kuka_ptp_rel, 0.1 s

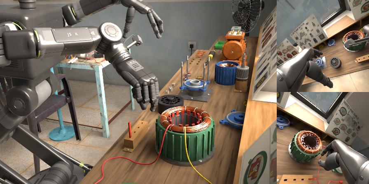R joints 114 58 -109 108 53 -77 86, 556 -335 144, 10 -6 -99, 86 -50 12, 6, tips 15 31 124, 15 62 125, 6 43 74, -10 41 66, -22 39 60. L joints 116 3 -81 85 72 -96 79, 497 -87 293, 0 0 -100, -100 0 0, 96, tips 15 12 123, 21 -106 124, 4 -106 125, -13 -107 122, -28 -104 102. Torso joints 230. Base. Camera 696 -1028 488, -21 90 -39, 98 21 -6

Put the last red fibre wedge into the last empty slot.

R: PTP_REL {A1 0.39, A2 3.28, A3 -1.64, A4 3.58, A5 -1.25, A6 3.22, A7 -2.88}
R: GRIP(6.4)
L: PTP_REL {A1 -0.03, A2 0.02, A3 -0.01, A4 -0.06, A5 -0.01, A6 0.05, A7 -0.07}
